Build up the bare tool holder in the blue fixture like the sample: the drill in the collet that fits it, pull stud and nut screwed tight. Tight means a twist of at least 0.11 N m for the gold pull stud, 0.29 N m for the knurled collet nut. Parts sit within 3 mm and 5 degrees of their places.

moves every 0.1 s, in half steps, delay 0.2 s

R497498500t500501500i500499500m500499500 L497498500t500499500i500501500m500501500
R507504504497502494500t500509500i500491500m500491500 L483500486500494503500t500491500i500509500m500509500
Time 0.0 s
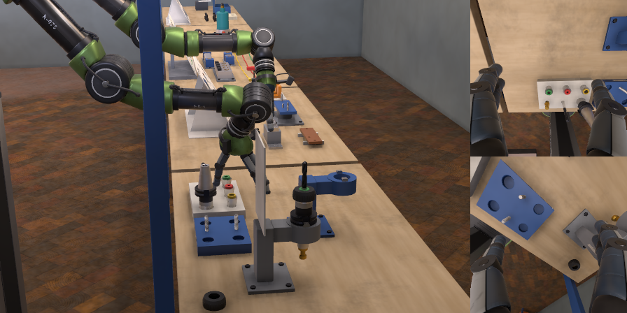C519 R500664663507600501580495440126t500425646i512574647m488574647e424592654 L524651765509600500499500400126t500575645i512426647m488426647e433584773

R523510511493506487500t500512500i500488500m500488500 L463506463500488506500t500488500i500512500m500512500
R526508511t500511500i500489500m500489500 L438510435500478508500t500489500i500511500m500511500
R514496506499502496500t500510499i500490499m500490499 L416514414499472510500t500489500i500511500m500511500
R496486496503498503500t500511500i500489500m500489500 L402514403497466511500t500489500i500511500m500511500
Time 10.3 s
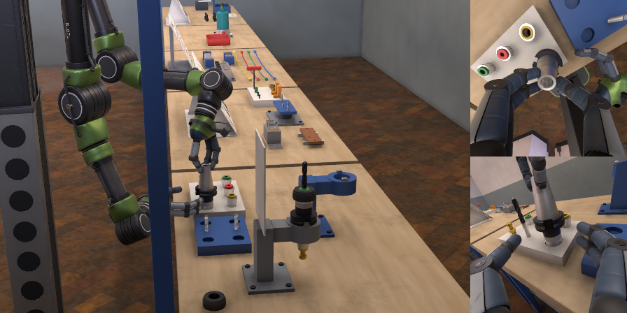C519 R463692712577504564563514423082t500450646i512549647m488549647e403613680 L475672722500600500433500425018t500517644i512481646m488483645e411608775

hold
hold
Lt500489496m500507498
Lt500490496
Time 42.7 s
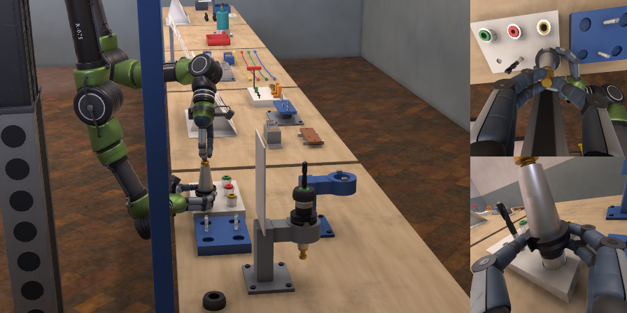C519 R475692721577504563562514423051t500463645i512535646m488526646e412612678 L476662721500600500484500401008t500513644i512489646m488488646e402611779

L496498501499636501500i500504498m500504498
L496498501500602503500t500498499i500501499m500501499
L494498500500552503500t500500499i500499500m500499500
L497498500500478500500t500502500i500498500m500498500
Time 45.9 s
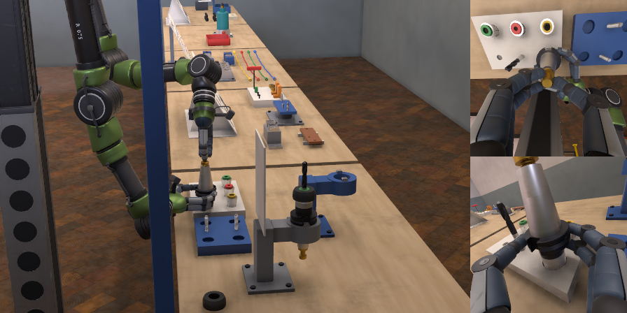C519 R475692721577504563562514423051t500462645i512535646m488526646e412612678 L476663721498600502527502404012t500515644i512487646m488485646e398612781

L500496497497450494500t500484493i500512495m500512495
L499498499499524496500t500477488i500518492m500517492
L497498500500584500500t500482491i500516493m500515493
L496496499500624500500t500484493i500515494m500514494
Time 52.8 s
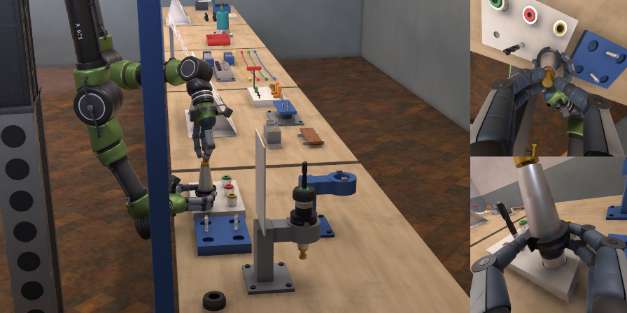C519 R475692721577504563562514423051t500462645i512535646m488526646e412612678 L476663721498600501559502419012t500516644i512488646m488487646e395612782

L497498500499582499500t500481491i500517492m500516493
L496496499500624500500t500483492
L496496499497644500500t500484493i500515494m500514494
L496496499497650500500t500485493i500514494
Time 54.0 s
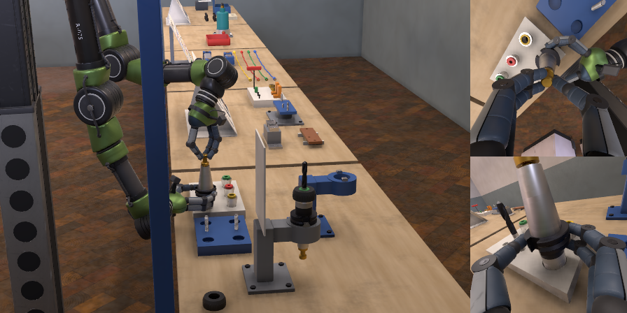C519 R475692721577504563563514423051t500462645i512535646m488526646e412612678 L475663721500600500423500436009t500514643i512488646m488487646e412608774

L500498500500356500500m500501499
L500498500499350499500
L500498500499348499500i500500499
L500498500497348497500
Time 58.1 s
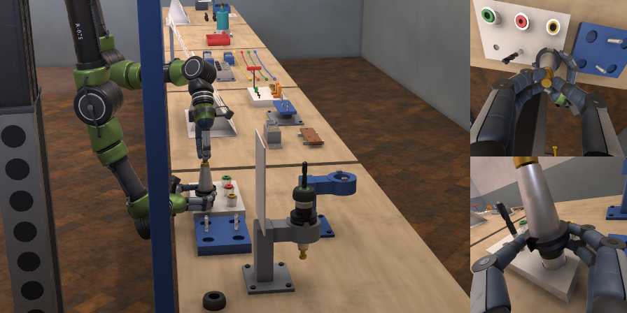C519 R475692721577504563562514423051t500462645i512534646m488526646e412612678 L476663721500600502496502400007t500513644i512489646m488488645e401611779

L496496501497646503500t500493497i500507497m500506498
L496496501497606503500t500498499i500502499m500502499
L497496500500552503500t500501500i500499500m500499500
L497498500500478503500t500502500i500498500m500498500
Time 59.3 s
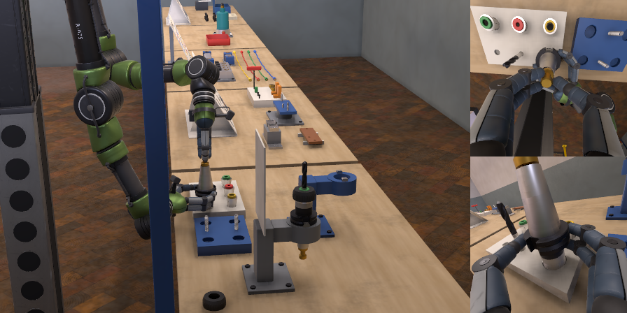C519 R475692721577504563562514423051t500462645i512534646m488526645e412612678 L476663721498600502537502407013t500516644i512486646m488485646e398612781

L499496499497450494500t500491497i500509497m500507498
L499498499499522496500t500483492i500515494m500513494
L497498500500584500500t500485493
L496498499500624500500t500492497i500510497m500508498
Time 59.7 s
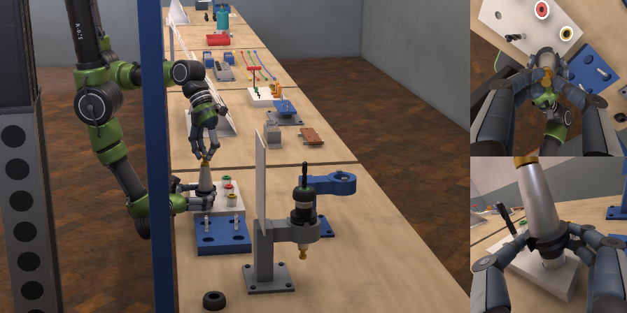C519 R475692721577504563562514423051t500462645i512534646m488526645e412612678 L476663721500600501557501418007t500512643i512488646m488487645e394612782

L496496499500644500500t500493497i500509497m500506498
L496496499497650500500
L497496500496654501500t500491496i500510496m500507497
L497496500496654501500t500490496m500508497
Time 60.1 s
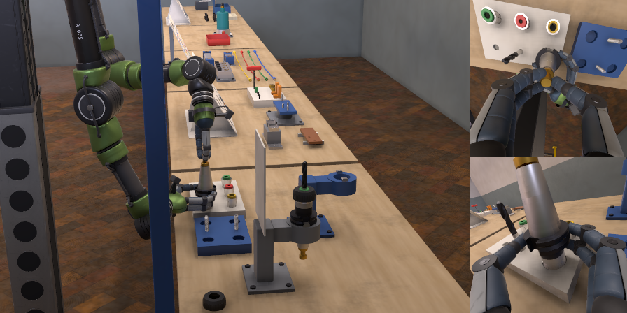C519 R475692721577504563562514423051t500462645i512534646m488526645e412612678 L476664721500600502486502401007t500512643i512488646m488487645e401611779

L496496501497646503500t500492497i500508497m500506498
L496496501497606503500t500497499i500503499m500502499
L497498500500552503500t500501500i500499500m500499500
L497498500500478503500t500502500i500498500m500498500
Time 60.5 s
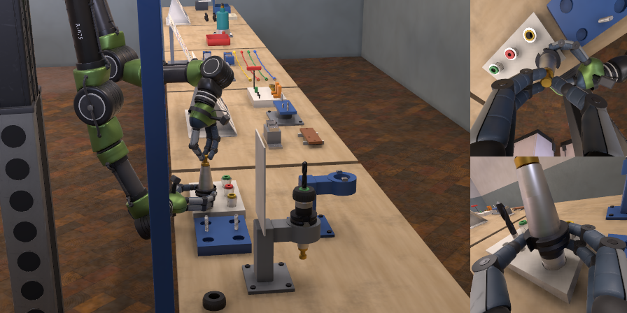C519 R475692721577504563562514423051t500462645i512534646m488526645e412612678 L476663721501600500428501431008t500513644i512488646m488487646e412608774

L500498500501418501500
L499498501500376500500i500499500
L499498501500358500500
L499498501499350499500
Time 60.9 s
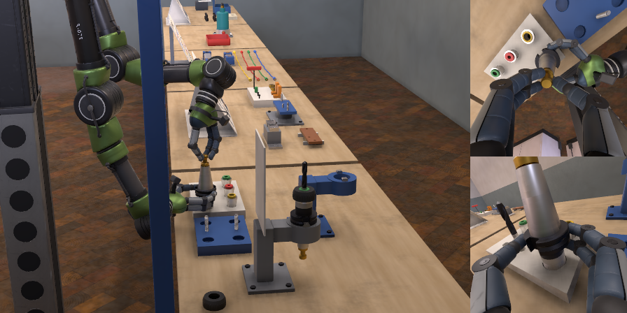C519 R475692721577504563562514423051t500462645i512534646m488526645e412612678 L476663721500600501457501410012t500515644i512486646m488484646e409609776

L500498500499348499500
Rt500532492m500477492 L500498500499348496500
L500498500499356496500t500500502i500501501m500503501
L500498500497396494500t500499500i500503499m500502499
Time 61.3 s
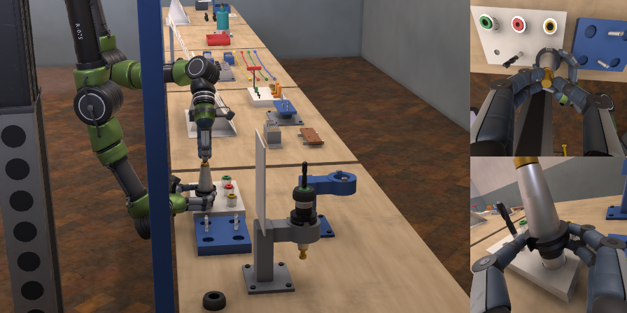C519 R475692721577504563562514423051t500462645i512534646m488526645e412612678 L476664721498600502527502404012t500515644i512486646m488484646e398612781

L499498499496450496500t500489495i500511495m500509496
L499498499497524497500t500480490i500517492m500516493
L497498500500584500500t500485492i500514494m500513495
L496496499500624500500i500514494
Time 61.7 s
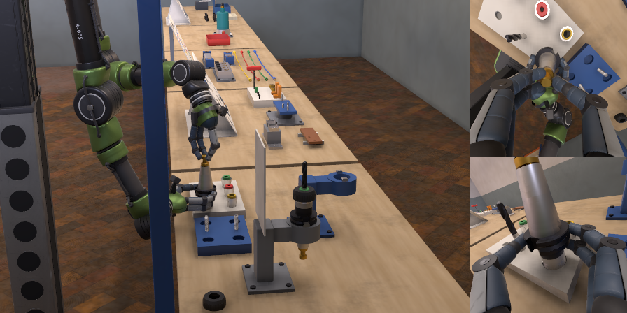C519 R475692721577504563562514423051t500462645i512534646m488526645e412612678 L476664721499600500557501418006t500512643i512488645m488488645e394612782

L496496499499644499500t500491497i500510497m500507498
L496496499497650500500
L496496499497652500500t500489496i500511496m500509497
L497496500496654501500t500488494m500510496
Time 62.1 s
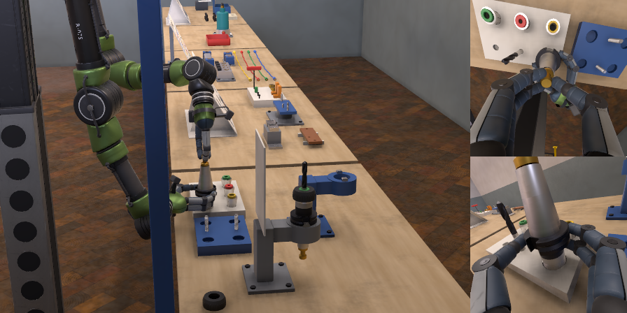C519 R475692721577504563562514423051t500462645i512534646m488526645e412612678 L476664721500600502496502400007t500512643i512489646m488488645e401611779

L497496500497646503500t500488495
L497496500497608503500t500490496i500510496m500508497
Lt500491496
Li500509496
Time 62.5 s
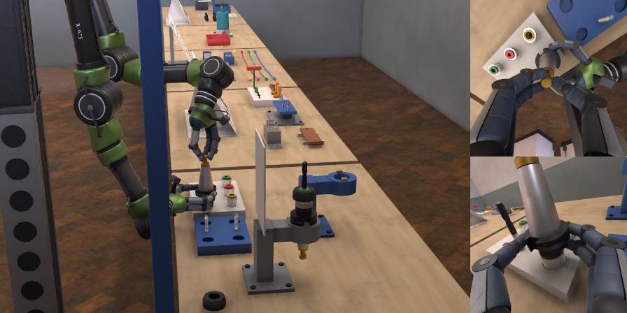C519 R475692721577504563562514423051t500462645i512534646m488526645e412612678 L476664721501600500424500435007t500512643i512489646m488488645e412608774

Lt500491496m500507497
hold
L499496501t500492497
Lt500494497i500506497m500505498
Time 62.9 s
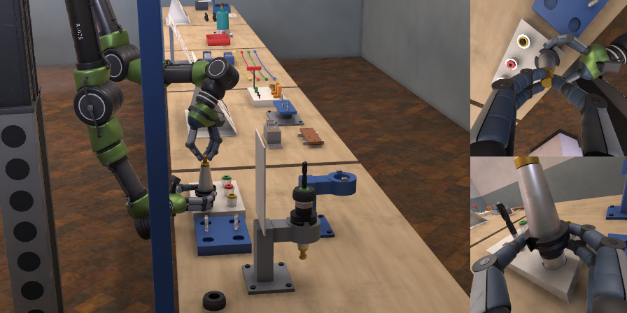C519 R475692721577504563562514423051t500462645i512534646m488526645e412612678 L475664721500600500420500440007t500512643i512489646m488488645e413607773

Lt500498499i500502499m500502499
L499496501500490500500t500501500i500499500m500499500
L499496501500452500500t500502500i500498500m500498500
L499498501501408499500
L499498501501372499500
L497500500500356500500
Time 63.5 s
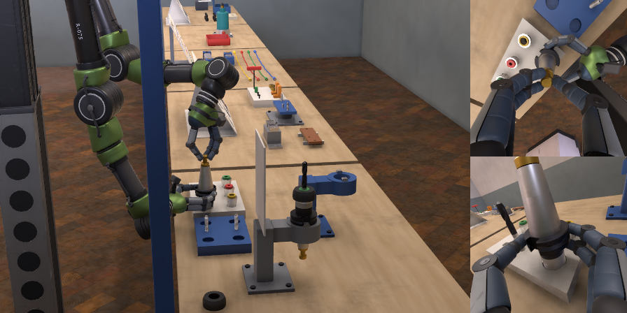C519 R475692721577504563562514423051t500462645i512534646m488526645e412612678 L476663721500600501434501425012t500515644i512487646m488485646e411608774

L497498500499350499500
L500498500497348497500
L500498500497348497500t500499500
L500498500497356497500t500500502i500501501m500502501
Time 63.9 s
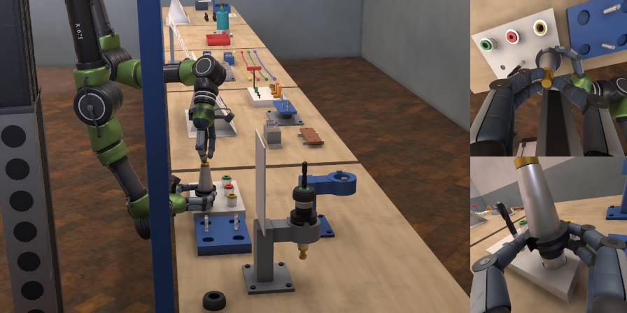C519 R475692721577504563562514423051t500462645i512534646m488526645e412612678 L476663721499600502507502400012t500515644i512486646m488485646e400611780

L499496499496396496500t500499500i500503499m500502500
L499498499497450494500t500488495i500511496m500510497
L499498499499524496500t500479488i500518491m500517492
L497498500501584499500t500484492i500516493m500514494
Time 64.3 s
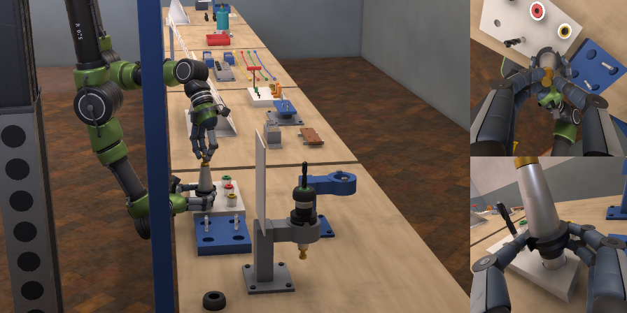C519 R475692721577504563562514423051t500462645i512534646m488526645e412612678 L476663721499600500562501422011t500514644i512487646m488486646e394612782

L497498500500624500500t500489495i500513495m500510496
L496496499499644501500t500492498i500510497m500507498
L496496499497650500500t500491497m500508497
L494496500496652501500t500489496i500511496m500509497
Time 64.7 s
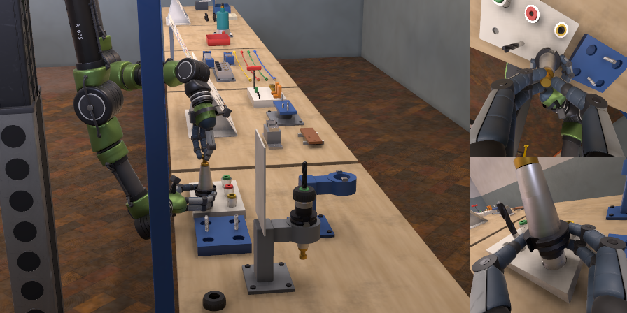C519 R475692721577504563562514423051t500462645i512534646m488526645e412612678 L476664721500600502526502404006t500512643i512488646m488488645e398612781

L496498501496654501500t500488495i500512495m500510496
L496496501497646503500t500491496i500509496m500507497
L497498500499606504500t500497499i500503499m500502499
L497498500500552503500t500501500i500499500m500499500
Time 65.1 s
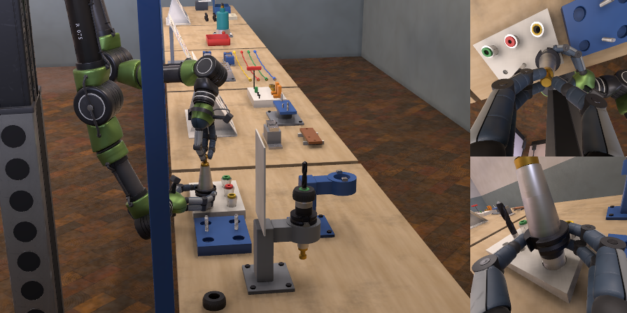C519 R475692721577504563562514423051t500462645i512534646m488526645e412612678 L476664721501600501447501415007t500512643i512488646m488488645e409609775

L497498500501478501500t500502500i500498500m500498500
L499498501500418500500t500502500i500498500
L499500501500376500500
L499498501500364500500t500503501m500499500
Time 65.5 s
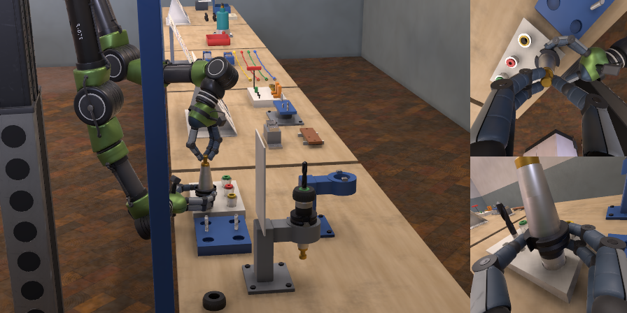C519 R475692721577504563562514423051t500462645i512534646m488526645e412612678 L476663721500600500429501430011t500514644i512487646m488485646e411608774

L497498500497398500500t500495499i500507498m500506499
L497498500497450500500t500485493i500514494m500513495
L497498500499524499500t500477488i500520491m500520492
L496498501500584500500t500481490i500517492m500517492
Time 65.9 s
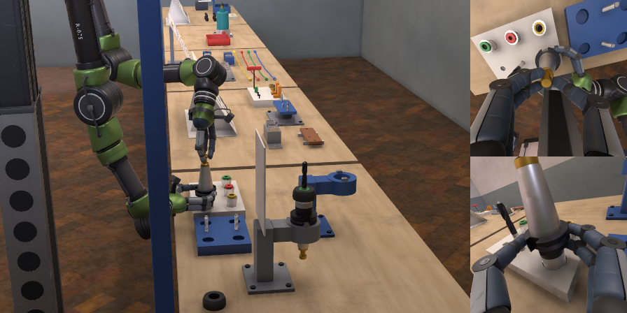C519 R475692721577504563562514423051t500462645i512534646m488526645e412612678 L476663721499600501484501401010t500514644i512488646m488485646e402611779

L496498501500624500500t500484492i500514494m500516493
L496496501499636501500t500485493i500513495m500514494
L496496501499604501500t500486494i500512496
L496496501499562501500i500511496m500513495
